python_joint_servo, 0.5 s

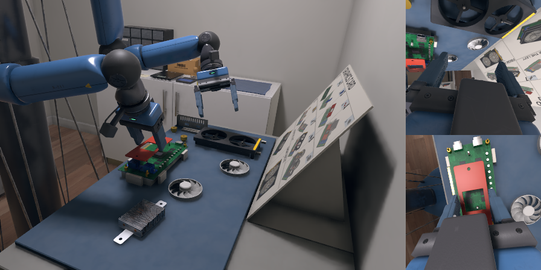R joints -17 -5 108 26 -94 -69, 387 -17 939, -1 46 -89, 100 1 0, 56. L joints 14 -2 109 36 -88 95, 496 186 986, 40 -51 -77, 91 32 26, 94. Torso joints 802. Base. Camera 738 -577 1253, -32 86 -41, 93 37 6
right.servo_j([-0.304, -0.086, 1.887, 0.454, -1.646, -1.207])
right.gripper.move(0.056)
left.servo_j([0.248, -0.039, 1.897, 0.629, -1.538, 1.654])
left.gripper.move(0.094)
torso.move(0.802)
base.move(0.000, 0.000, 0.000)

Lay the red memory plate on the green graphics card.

right.servo_j([-0.409, -0.050, 1.807, 0.439, -1.555, -1.128])
right.gripper.move(0.046)
